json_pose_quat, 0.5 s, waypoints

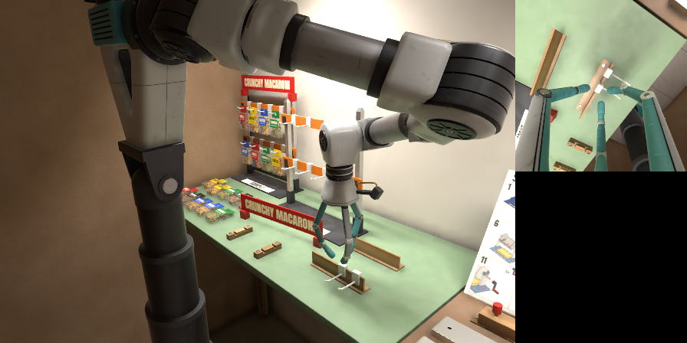R 343 -227 79, 3 0 -100, -100 4 -3, 34, tips 0 -32 200, 17 10 200, -17 10 200. Base. Camera -286 -738 572, 58 75 -32, 78 -63 -6
{"arm": {"position": [0.343, -0.227, 0.079], "rotation": [0.013, -0.694, 0.720, -0.011], "gripper": 0.034, "thumb": [0.000, -0.032, 0.200], "index": [0.017, 0.010, 0.200], "middle": [-0.017, 0.010, 0.200]}, "base": [0.000, 0.000, 0.000]}

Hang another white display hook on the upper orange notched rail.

{"arm": {"position": [0.342, -0.227, 0.042], "rotation": [0.013, -0.694, 0.720, -0.012], "thumb": [0.000, -0.031, 0.199]}}
